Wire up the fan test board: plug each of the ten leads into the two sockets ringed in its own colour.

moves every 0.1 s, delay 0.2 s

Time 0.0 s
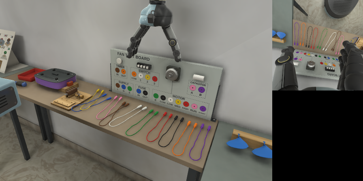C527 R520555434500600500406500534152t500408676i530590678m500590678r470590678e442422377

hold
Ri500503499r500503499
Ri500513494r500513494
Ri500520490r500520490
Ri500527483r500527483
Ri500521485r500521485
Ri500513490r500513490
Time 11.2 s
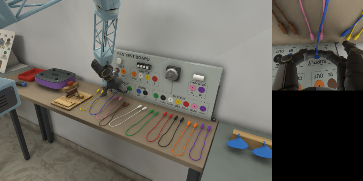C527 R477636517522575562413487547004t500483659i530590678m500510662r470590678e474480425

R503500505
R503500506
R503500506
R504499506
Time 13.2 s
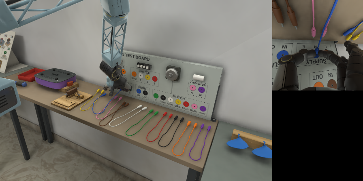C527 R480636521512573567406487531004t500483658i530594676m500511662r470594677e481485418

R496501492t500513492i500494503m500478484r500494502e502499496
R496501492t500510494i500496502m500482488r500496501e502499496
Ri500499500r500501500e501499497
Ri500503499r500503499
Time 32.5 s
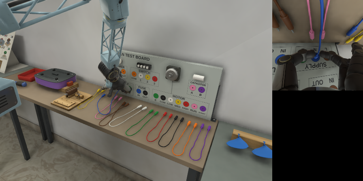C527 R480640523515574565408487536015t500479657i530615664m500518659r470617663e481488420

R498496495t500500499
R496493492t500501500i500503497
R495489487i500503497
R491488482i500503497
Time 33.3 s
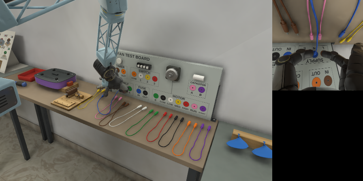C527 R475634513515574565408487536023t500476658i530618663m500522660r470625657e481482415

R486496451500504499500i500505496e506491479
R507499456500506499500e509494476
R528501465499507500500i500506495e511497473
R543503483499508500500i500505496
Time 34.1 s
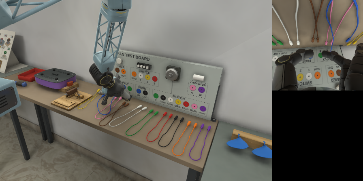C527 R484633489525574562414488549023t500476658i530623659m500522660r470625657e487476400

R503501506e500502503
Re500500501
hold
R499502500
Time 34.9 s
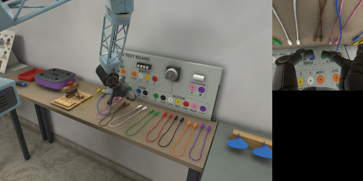C527 R488637494524575562413488548023t500476658i530624657m500522660r470625657e487480402

R500523500
R500518500
R499515500
R500513499
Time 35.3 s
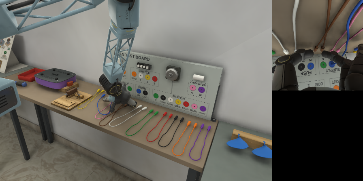C527 R489647494521575563411488543023t500476658i530624657m500522660r470625657e492491402

R500508500m500500501e503509499
Rt500500501
Rt500502502m500496501
hold
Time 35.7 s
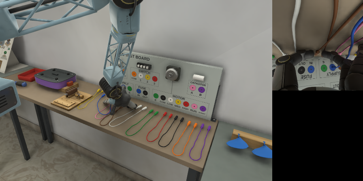C527 R489650494521575563411489543020t500478656i530625657m500522659r470625657e493494403

Rt500502502m500495500
Rt500502502m500495500
Rt500502502m500495500
Rt500502502m500495500
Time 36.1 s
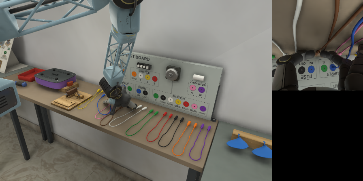C527 R489650494521575563411489543014t500480656i530625656m500517660r470625657e493494403

Rt500503501m500495500
Rm500495500
Rt500501500m500495497
R498504501t500502500i500496504m500494497r500498502
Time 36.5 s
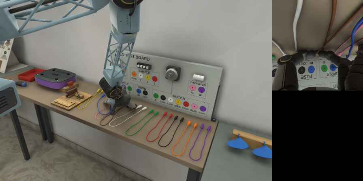C527 R489650494521575563411489543006t500482656i530625656m500512660r470625657e493494403

R498499501t500503500i500493506m500493496r500496503
R497493500r500496503
R497486498t500505499i500496504m500492496r500497503
R497481495i500495504m500491495r500494504
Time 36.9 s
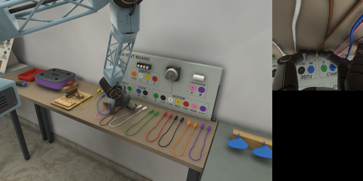C527 R488650494520575563411488543005t500482657i530622659m500510660r470621660e493494403

R496480492t500507497i500495504m500490495r500493505e497482492
R496483493i500495504m500489494r500493505e498484491
R497490495t500508496i500494504r500493505
Ri500495504m500488493r500492505
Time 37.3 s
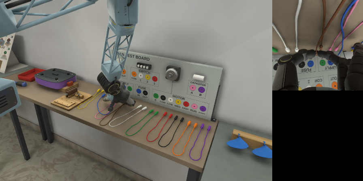C527 R487643492521575563411488543005t500482658i530616664m500510660r470615665e491488401

Rt500509495i500494504m500487493r500492505
Ri500495503m500486492r500492505
R499498500500500499500t500510495i500498501r500493504
R492492500499500497500t500510494i500496502m500485491r500494503
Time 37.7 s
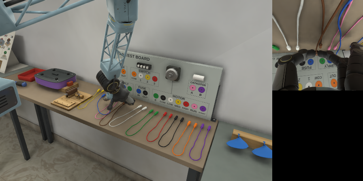C527 R487641491521575563411488543005t500482659i530609669m500510660r470606671e491485400

R483485500497500494500t500511494i500494503r500495502
R473481502495500492500t500511493i500494503m500484490r500496502e470472534
R467480506494501490500i500494503m500483490r500497502e462472542
R466485509494501489500t500512493i500494503m500482489r500498501e456476550
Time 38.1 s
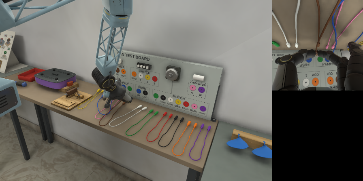C527 R482637491525575561410494543004t500482659i530603672m500510660r470598675e487481404

R466492513494501489500t500513492i500496502m500482488r500501500e452484554
R467496516494501489500i500500499m500481488r500503498e452491553
R470500520494502489500i500503498m500480487r500504498e452497552
R472504525494502489500t500514491i500505498r500505497e451503552
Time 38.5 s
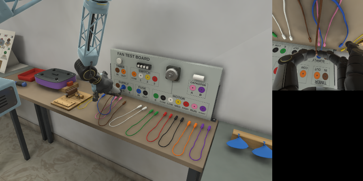C527 R469632495536575555411510544004t500482659i530597675m500510660r470597675e471472422

R477508529494502490500i500504498m500479486e453509548
R490511533495501492500t500515490e465513537
R505512535496501495500m500478485e479516526
R514510533t500516490e490514516
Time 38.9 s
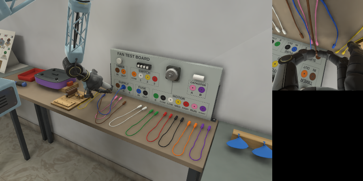C527 R459634505548573549414526544004t500482659i530602673m500510660r470602673e452472441

R515505530499500499500t500517489i500499501m500476483r500499501e495510509
R515504526t500518489m500475483
R512503522m500474482
R508503514t500519488i500494503r500498501
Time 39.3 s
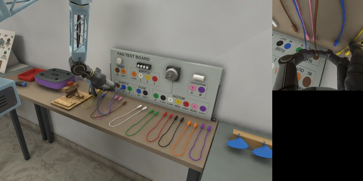C527 R464637517549574547415529543004t500482659i530606670m500509660r470602673e447477448

Rt500520487m500473481
hold
Rt500521486i500494504m500472480r500498501
hold
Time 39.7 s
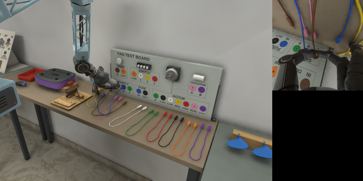C527 R466637522548574547414529543004t500482660i530605671m500509660r470600674e446478449

Rt500522485i500493504m500471479r500498501
R503503501500502497500
R507503501500503495500t500523483m500470477r500498501
R508503501500504495500
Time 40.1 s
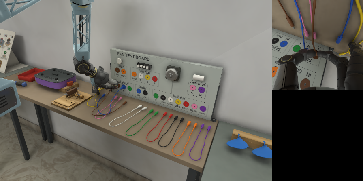C527 R466637522548574547414529543003t500482660i530605671m500508660r470599674e446478449

R506503500t500524483i500492505m500469476r500497501
hold
hold
Ri500493504
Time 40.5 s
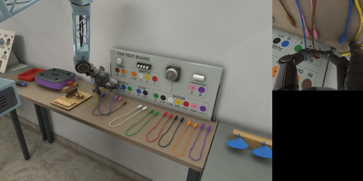C527 R468636523551573546416530545003t500482661i530606671m500508660r470596676e446478450

R501504500500505496500
R500506502501511495500e486513516
R499507504502514494500
R499507505501512494500
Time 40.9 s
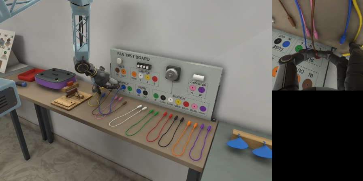C527 R468636522552573545418530548003t500482661i530606671m500509660r470595676e445478450

R503507507
R505507508499504494500
R506507507
R506507507
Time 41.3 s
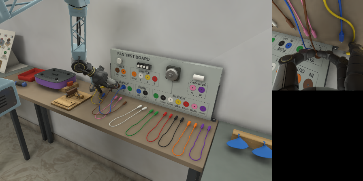C527 R468636524558571540424529558003t500482661i530605671m500509660r470595676e442480453

R506507506
R505507505t500521486m500475482r500499500
R504507504
hold
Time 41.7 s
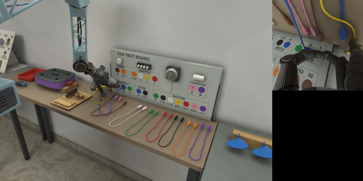C527 R469636527558571540424529558000t500486658i530606671m500503656r470595676e441481454

Rm500474481
hold
hold
hold
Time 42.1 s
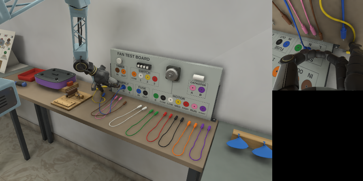C527 R470636527558571540424529559000t500486659i530606671m500503657r470594676e441482454

R500501501500500500500
hold
Ri500495502
Ri500497501
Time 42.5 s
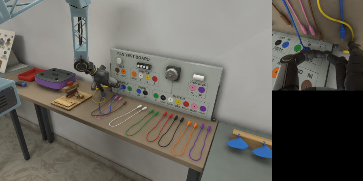C527 R470636528556572541424526559000t500486659i530602673m500503657r470594676e442481454

Ri500496502
Ri500495502
R501499497501500501500
R498495494503499505500
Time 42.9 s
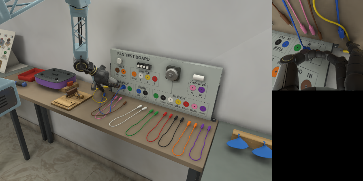C527 R469636528557571541424528559000t500486659i530600674m500503657r470594676e442481454

R497491490505498508500
R496489487506498510500
R496489484506497510500t500519487i500501500m500476483r500503499
R495490478505496511500t500509493i500512494m500491493r500514494e534487465
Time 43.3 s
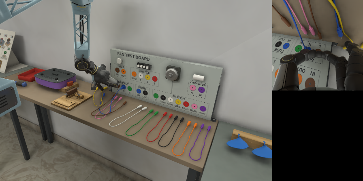C527 R468634525551573545421519559000t500486659i530595676m500503657r470594676e446478450

R496489473504495511500t500495499i500520488m500511501r500519490e536487460
R495489470503494511500t500488501i500523485m500520503r500521487e535487457
R495490471502494510500t500489501i500518487r500515489e533489457
R496491474502494509500t500493500r500511491e530492459
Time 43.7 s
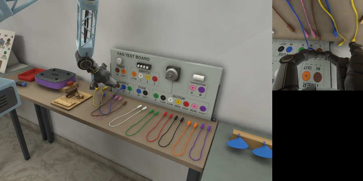C527 R466629515536577553416501555006t500482658i530614665m500512658r470613666e461471433

R497494481502496508500i500505496m500504501
R498497490
R499499497r500505496
R500500500500499500500
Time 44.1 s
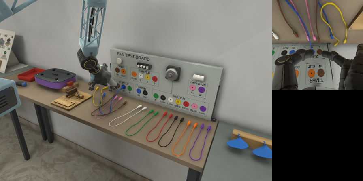C527 R464627507525579556414492550023t500476658i530625657m500522660r470621660e469469422

Rt500501500m500499500r500502498
hold
R499501495
R499503484501498500500
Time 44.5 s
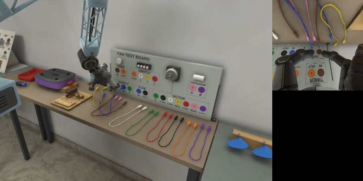C527 R464627507524579556413492549023t500476658i530625657m500522660r470624657e470469420

R502504471502495500500
R509506461502493500500e533511458
R519508461503491500500e539516447
R531510469504490501500e540521442
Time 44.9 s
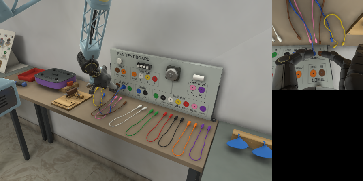C527 R464628499522578558411491545022t500476658i530625657m500522660r470624657e474470416

R539511484504490501500e535524447
R540511505503492501500e526525465
R534510521502495500500e516523486
R525507526501497500500e508516500
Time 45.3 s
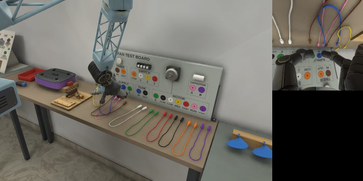C527 R477632489514575564406489533022t500476658i530625657m500522660r470624657e489477395

R515504520
R507501510
hold
hold
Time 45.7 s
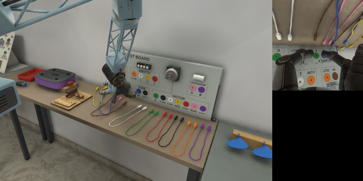C527 R486634498511575566405488529022t500476658i530625657m500522660r470624657e493484393

hold
hold
R499511501
R498523501
R498530501501500500500
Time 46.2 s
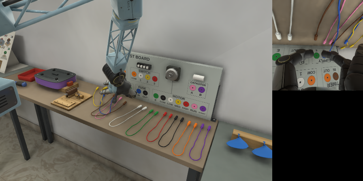C527 R486634498511575566405488529022t500476658i530625657m500522660r470624657e493484393

R499528501
R500522500
R500518500e505518501
R500514500e504515500
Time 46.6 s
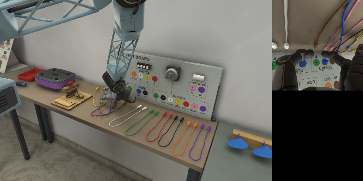C527 R485645499511574566405488529022t500476658i530625657m500522660r470624657e496494395

R500512499e503514501
R500507500e502507500
Rt500502501m500497500
R498506499t500503502m500495500
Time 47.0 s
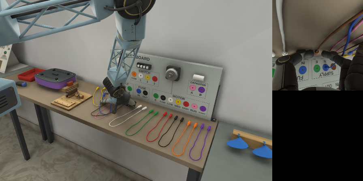C527 R486650499511574567405488529021t500477657i530626656m500522660r470624657e498500395

Rm500495500
Rt500502502m500495500
Rt500502502m500495500
Rt500502501m500495500
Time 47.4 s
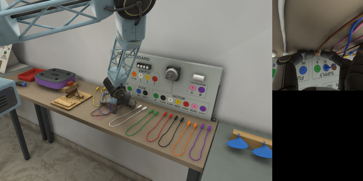C527 R486650499511574566405488529014t500480656i530627655m500518660r470624657e498500395

Rt500503501m500495500
Rm500495500
Rt500501500m500494497
Rt500509496i500494505m500482489r500495504
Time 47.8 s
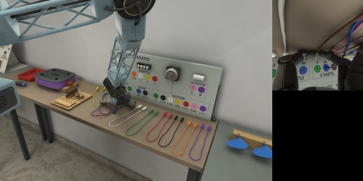C527 R486650499511574566405488529007t500482656i530627655m500512660r470624657e498500396

Rt500517491i500491508m500473480r500493506
R498506500500500500500t500519489i500492507m500470477r500492506
R498503500r500492506
R498498500t500520488r500492506
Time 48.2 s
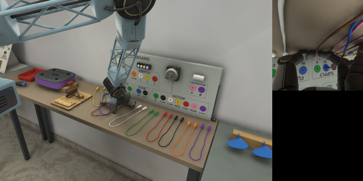C527 R486650499511574566405488529005t500482657i530626656m500511660r470620660e498500395

R497491499i500493506m500469477r500492505
R497484496i500493506r500492505
R496480493t500521487i500492506m500468476r500492505
R496481492t500518489i500492506m500472480r500492505
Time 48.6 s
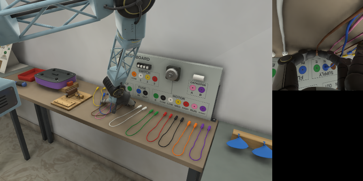C527 R485649499510574566405487529005t500483658i530621660m500511660r470611668e497499395

R496486494t500515491i500492506m500476484r500492505
Rt500511493i500492505m500481488r500491504
Rt500510494i500492505m500483489r500494503
Ri500493504
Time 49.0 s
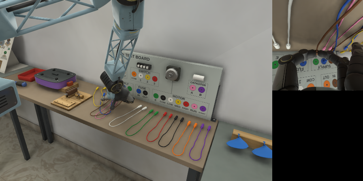C527 R484642496511574566405488529004t500483658i530612667m500511661r470601674e495491393

Ri500493504r500498501
R499497500e501500497
R497486504503501499500
R495472507505502497500
